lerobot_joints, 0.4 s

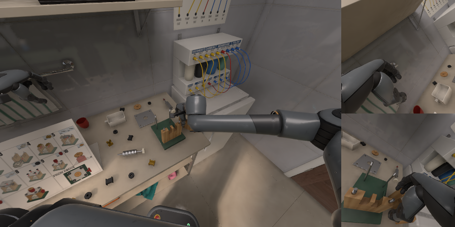R joints 75 47 -88 114 39 -60 78, 553 24 159, 0 0 -100, 93 36 0, 56, tips 17 10 124, 27 83 125, 6 83 125, -16 83 120. L joints -66 62 70 139 64 -44 34, 399 519 388, 40 12 -91, -88 -22 -42, 38, tips 17 -20 124, 26 -74 125, 6 -74 125, -13 -40 67. Torso joints 696. Base. Camera 129 13 651, 68 11 -73, 16 -99 0
{"right_j1.pos": 74.9, "right_j2.pos": 47.4, "right_j3.pos": -88.3, "right_j4.pos": 114.1, "right_j5.pos": 39.3, "right_j6.pos": -59.9, "right_j7.pos": 78.4, "right_grip.pos": 58, "right_thumb_x.pos": 16.7, "right_thumb_y.pos": 10.3, "right_thumb_z.pos": 123.5, "right_index_x.pos": 26.8, "right_index_y.pos": 82.9, "right_index_z.pos": 124.8, "right_middle_x.pos": 5.6, "right_middle_y.pos": 82.8, "right_middle_z.pos": 124.9, "right_ring_x.pos": -15.8, "right_ring_y.pos": 82.8, "right_ring_z.pos": 120.5, "left_j1.pos": -65.9, "left_j2.pos": 61.9, "left_j3.pos": 70.1, "left_j4.pos": 139.3, "left_j5.pos": 63.7, "left_j6.pos": -43.9, "left_j7.pos": 34.0, "left_grip.pos": 39, "left_thumb_x.pos": 16.9, "left_thumb_y.pos": -19.7, "left_thumb_z.pos": 123.8, "left_index_x.pos": 26.0, "left_index_y.pos": -74.2, "left_index_z.pos": 125.2, "left_middle_x.pos": 5.6, "left_middle_y.pos": -73.7, "left_middle_z.pos": 124.6, "left_ring_x.pos": -13.1, "left_ring_y.pos": -40.4, "left_ring_z.pos": 66.6, "t1.pos": 695.8, "forward.pos": 0.0, "left.pos": 0.0, "turn_left.pos": 0.0}

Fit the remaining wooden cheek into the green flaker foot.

{"right_j1.pos": 73.2, "right_j2.pos": 46.4, "right_j3.pos": -87.0, "right_j4.pos": 111.3, "right_j5.pos": 38.2, "right_j6.pos": -69.4, "right_j7.pos": 90.0, "right_grip.pos": 58, "right_thumb_x.pos": 16.9, "right_thumb_y.pos": 10.1, "right_thumb_z.pos": 123.4, "right_index_x.pos": 27.0, "right_index_y.pos": 83.1, "right_index_z.pos": 124.8, "right_middle_x.pos": 5.6, "right_middle_y.pos": 82.9, "right_middle_z.pos": 124.9, "right_ring_x.pos": -16.0, "right_ring_y.pos": 83.0, "right_ring_z.pos": 120.5, "left_j1.pos": -65.9, "left_j2.pos": 61.9, "left_j3.pos": 70.1, "left_j4.pos": 139.3, "left_j5.pos": 63.7, "left_j6.pos": -43.9, "left_j7.pos": 34.0, "left_grip.pos": 39, "left_thumb_x.pos": 16.8, "left_thumb_y.pos": -19.8, "left_thumb_z.pos": 123.8, "left_index_x.pos": 26.0, "left_index_y.pos": -74.2, "left_index_z.pos": 125.2, "left_middle_x.pos": 5.6, "left_middle_y.pos": -74.1, "left_middle_z.pos": 124.6, "left_ring_x.pos": -13.1, "left_ring_y.pos": -40.4, "left_ring_z.pos": 66.7, "t1.pos": 695.7, "forward.pos": 0.0, "left.pos": 0.0, "turn_left.pos": 0.0}
